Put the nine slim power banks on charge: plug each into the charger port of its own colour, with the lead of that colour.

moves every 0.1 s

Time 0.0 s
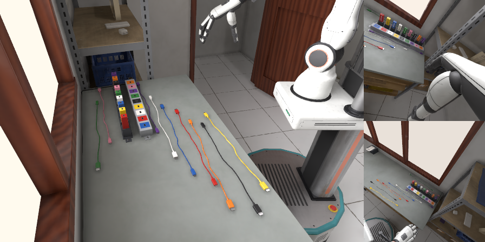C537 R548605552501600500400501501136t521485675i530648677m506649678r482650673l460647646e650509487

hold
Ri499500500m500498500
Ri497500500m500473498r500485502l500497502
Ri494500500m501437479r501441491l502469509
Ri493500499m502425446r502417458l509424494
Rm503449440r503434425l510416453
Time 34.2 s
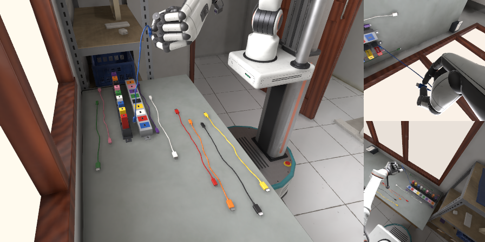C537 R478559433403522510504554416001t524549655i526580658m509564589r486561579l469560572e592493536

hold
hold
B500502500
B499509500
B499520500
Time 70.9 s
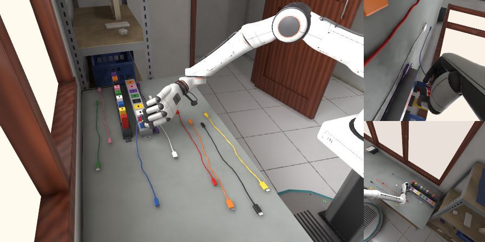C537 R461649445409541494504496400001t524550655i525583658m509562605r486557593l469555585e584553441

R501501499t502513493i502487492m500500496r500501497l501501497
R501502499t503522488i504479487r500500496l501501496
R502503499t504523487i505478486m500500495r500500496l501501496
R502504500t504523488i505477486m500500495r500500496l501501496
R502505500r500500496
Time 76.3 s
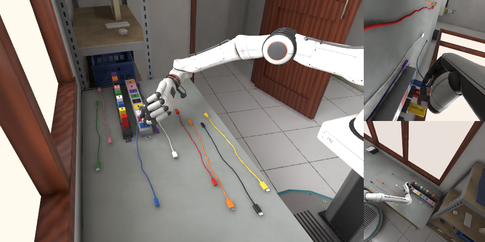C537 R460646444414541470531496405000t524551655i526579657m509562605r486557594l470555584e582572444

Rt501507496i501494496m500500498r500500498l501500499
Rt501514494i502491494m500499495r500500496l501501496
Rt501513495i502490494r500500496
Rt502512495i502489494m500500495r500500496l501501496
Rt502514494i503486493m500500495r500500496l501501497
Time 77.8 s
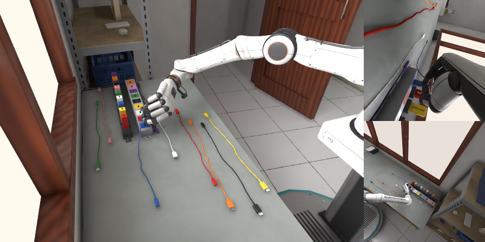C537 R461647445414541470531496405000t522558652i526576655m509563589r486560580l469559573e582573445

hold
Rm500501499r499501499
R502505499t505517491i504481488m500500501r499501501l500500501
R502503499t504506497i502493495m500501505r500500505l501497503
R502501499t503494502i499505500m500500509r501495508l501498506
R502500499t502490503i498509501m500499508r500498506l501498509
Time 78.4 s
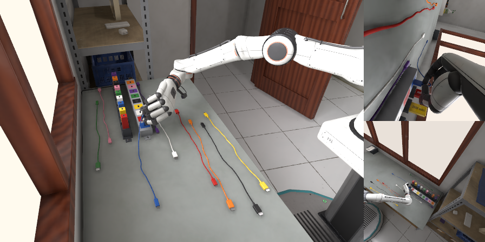C537 R461647445414542470531496405000t523556652i527578655m509564594r486558585l469557576e582573445

Rt502490503i498510502m500499506r500499504
R502499499t502491502i499506501r500500503l501499505
R504497500t501497500i500501500m499500503r500500503l500500502
R505496501t500501500m499500503r500500503l500500502
R504497500m500500503r500500503
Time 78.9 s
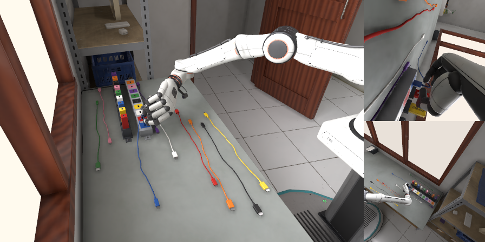C537 R462647445414541470531496405008t525546655i525587657m509563601r486557591l469556584e582571445

Rm500500503
hold
Rm500499502
R502499500
R505498501m500500501
R509495502t500497500i500503500
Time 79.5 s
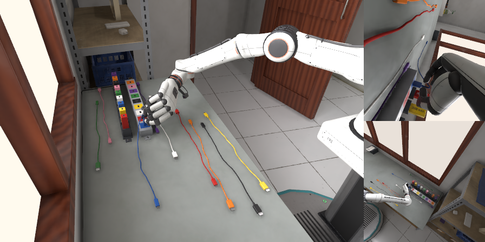C537 R463647445414541470531496405005t525548655i525586657m509561605r486557593l469556585e583570445

R518486506t500495500i499504500
R527478507501499499500
R533471497504497498500
R533470482507495496500
R530477468509493495500
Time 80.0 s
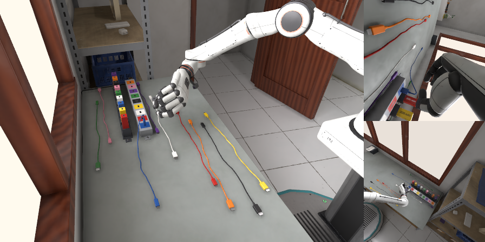C537 R476636444416544470534501406012t524543655i525590657m509562606r486557593l469556585e589547444

R527485459510491493500
R525491454511489492500
R523491453512489492500
R523492452513489492500
R523492453513490493500
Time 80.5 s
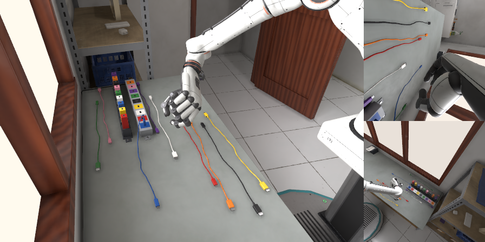C537 R490631421428561467551515415012t524543655i525590657m509562606r486557593l469556585e594526429

R524492453512490493500
R524492452512490492500
R524492452513490492500
R524492452513490493500
R524492453512490493500
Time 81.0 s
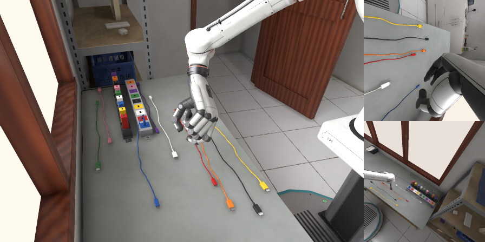C537 R503629395442577473567527431012t524543655i525590657m509562606r486557593l469556585e601513411

R524492453512490493500
R524492453512490493500
R523493453512491493500
R523493453512491493500
R524493453511490493500
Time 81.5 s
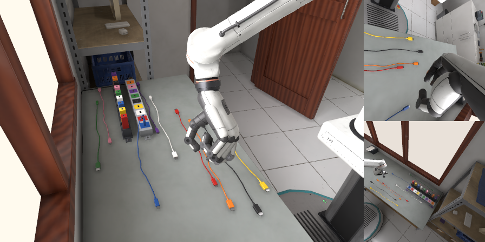C537 R515626373454587482580532449012t524543655i525590657m509562606r486557593l469556585e606507395

R524492453511490493500
R524493453512491493500
R524494453513491493500
R524494453512491493500
R524493453512491493500
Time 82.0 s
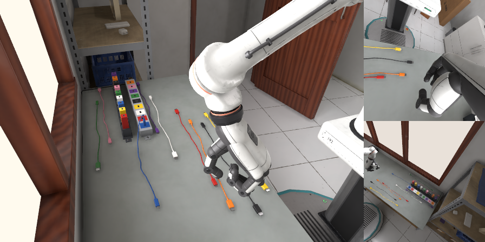C537 R529622345469595499592530475012t524543655i525590657m509562606r486557593l469556585e607509380

R524494453512491493500
R525494452513491494500
R525494453513491494500
R525494453512491494500
R524495453512491495500
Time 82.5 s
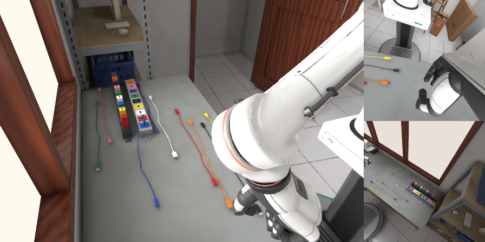C537 R543619320478596519597523498012t524543655i525590657m509562606r486557593l469556585e604519360

R524495454511491496500
R522495458510491496500
R516497471507494497500
R509499485504497498500
R503499496501499499500
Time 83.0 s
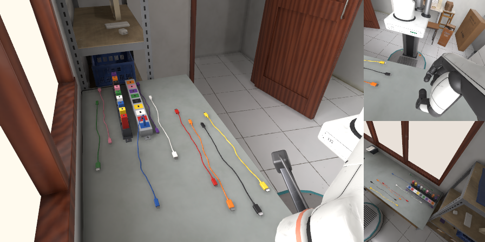C537 R552617301480593532598516514012t524543655i525590657m509562606r486557593l469556585e604532344

hold
hold
hold
hold
hold
R501500503
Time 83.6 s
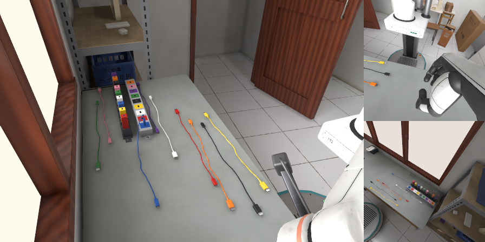C537 R552617301480593532598516514012t524543655i525590657m509562606r486557593l469556585e604533343

hold
hold
hold
B500498500
B500494500
B500488500
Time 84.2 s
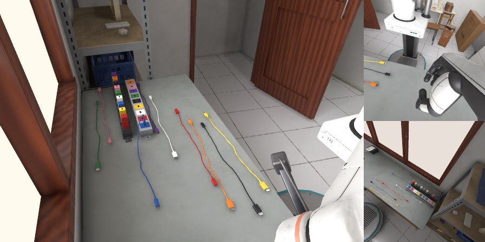C537 R552617302480593532598516514012t524543655i525590657m509562606r486557593l469556585e604532345

B500482500
B500475500
B500469500
B500463500
B500458500
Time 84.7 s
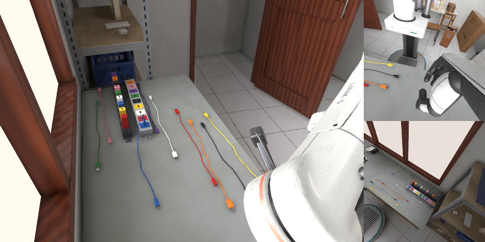C537 R548617316480593532598516514012t524543655i525590657m509562606r486557593l469556585e599532359

B500453501
B500449501
B500444500
B500439500
B500437500
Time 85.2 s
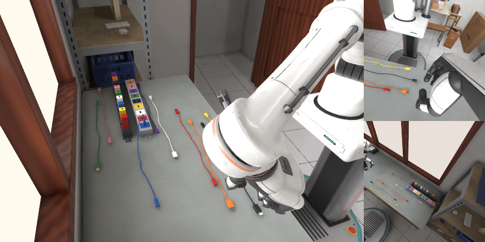C537 R539617344480593532598516515012t524543655i525590657m509562606r486557593l469556585e591532386

B500434500
B500432500
B500429501
B501427501
B501427500
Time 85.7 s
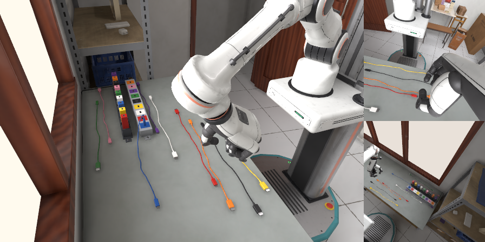C537 R527617380480593532598516515012t524543655i525590657m509562606r486557593l469556585e579532422

R500499501 B500428500
B500428501
B500428501
B500430500
B500432500
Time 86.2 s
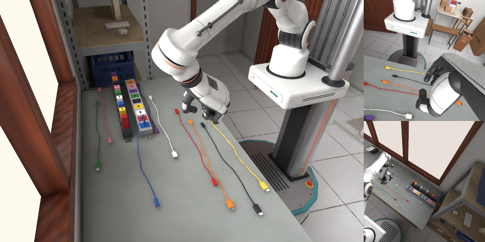C537 R515617417480593531598516515012t524543655i525590657m509562606r486557593l469556585e567532459

B500434500
B500438500
B500442500
B500446501
B500449501
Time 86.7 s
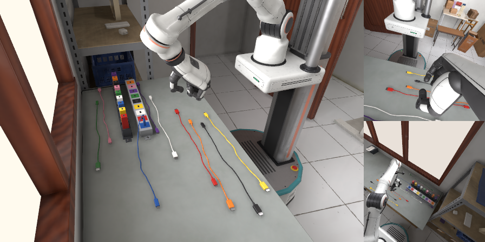C537 R505617448480593531598516515012t524543655i525590657m509562606r486557593l469556585e556533490

B500454500
B500459500
B500465500
B500471500
B500478500
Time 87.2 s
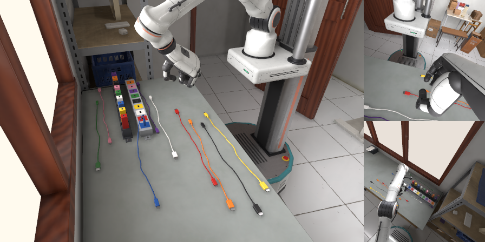C537 R498617468480593531598516515012t524543655i525590657m509562606r486557593l469556585e550532511

B500484500
B500490500
hold
hold
hold
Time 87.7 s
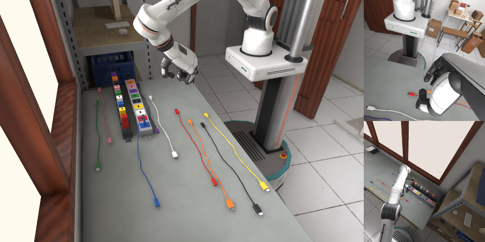C537 R497617473480593531598516515012t524543655i525590657m509562606r486557593l469556585e548532515

R501505502
R500513502
R500529502
R500542501
R500549501500500500500
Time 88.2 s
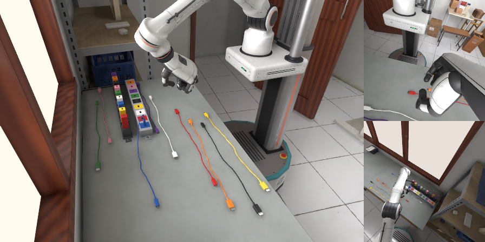C537 R497629473480593532598516515012t524543655i525590657m509562606r486557593l469556585e547537513

R501549501
R501549501
R501546500499500500500
R500533500
R500518501
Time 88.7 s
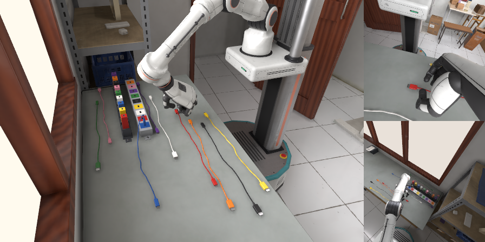C537 R497654473482593533598514514012t524543655i525590657m509562606r486557593l469556585e542549509

R500506501
R501501501
R501499500499500501500
hold
hold
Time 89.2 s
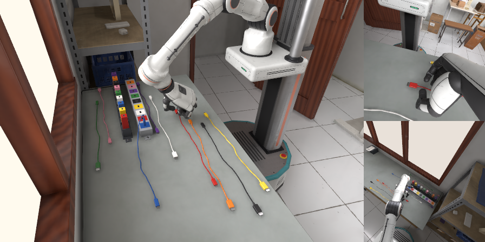C537 R497656472480593532598516514012t524543655i525590657m509562606r486557593l469556585e543549509

R499500508
R498502516500499499500
R498507521
R499511521
R499510513
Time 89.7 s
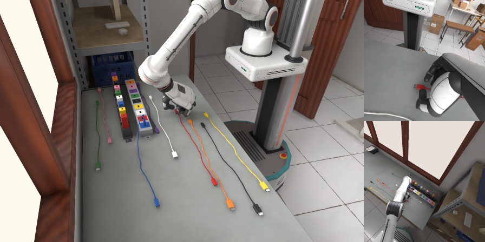C537 R496659480481593532598515515012t524543655i525590657m509562606r486557593l469556585e541546512

R500507505500500501500
R501504501
hold
hold
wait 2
R500499501
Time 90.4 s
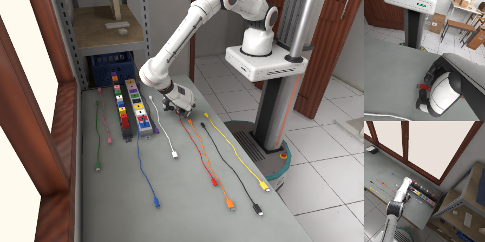C537 R496662481480593532598516515012t524543655i525590657m509562606r486557593l469556585e541546512

R500500501
R500500500
R500500500
R500501501
R501502502
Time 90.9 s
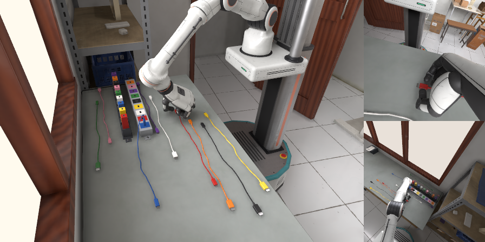C537 R495663481480593532598515515012t524543655i525590657m509562606r486557593l469556585e541547512

R501502501
R501501501
R501501501
R501502501
R500502501
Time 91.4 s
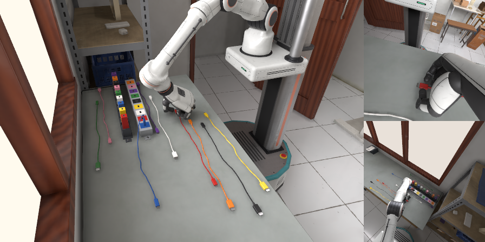C537 R495664481480593532598515515012t524543655i525590656m509562606r486557593l469556585e541548512

R500499501
hold
hold
R501499502i500501500
hold
hold
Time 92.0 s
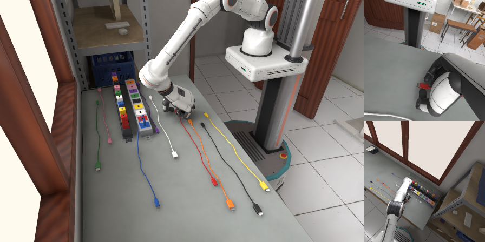C537 R495663481480593532598515515012t524542655i525590656m509562606r486557593l469556585e541548512

R500498501
Rt500503500i500498501
Rt500505499i500495500
Rt500505500
Ri501494500
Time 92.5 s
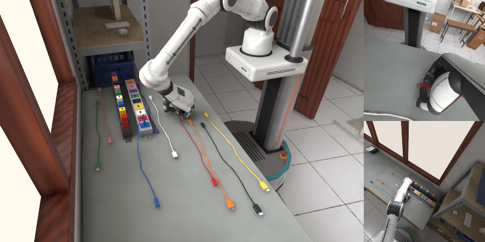C537 R495663481480593532598516515005t525547655i525587657m509562606r486557593l469556585e541548512

Rt500502500i501495500
Rt500502500i501495500
Rt500503500i501494500
Rt500503500i500495500
Rt500500499i500499499
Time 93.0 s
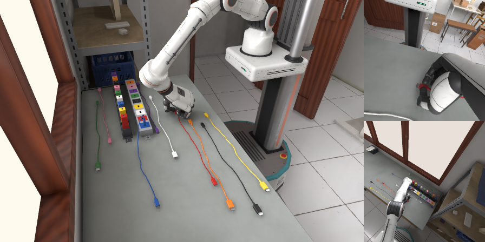C537 R495663481480593532598516515001t524549656i526580658m509562606r486557593l469556585e541548512

Rt501509495i501491494m500500497r500500498l501500498
Rt502519490i503483489m500499495r500500496l501500496
Rt503526486i505477485r500500496
Rm500500495r500500496l501501496
R501496501t503527485i505476485m500500495r500500496l501501496
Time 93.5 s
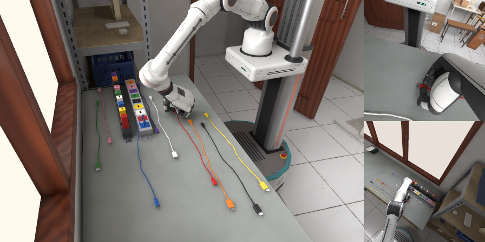C537 R495663481480593532598516515000t524549655i526580657m509561600r486557589l470556581e541548512

R501494501m500500496r500501496
R501490501t504527485m500500496r500501496l500501497
R500487502m500500496r499501496l500501497
R500483501m500500496r499501496l500501497
R500482502i505475484m500501496l500501497
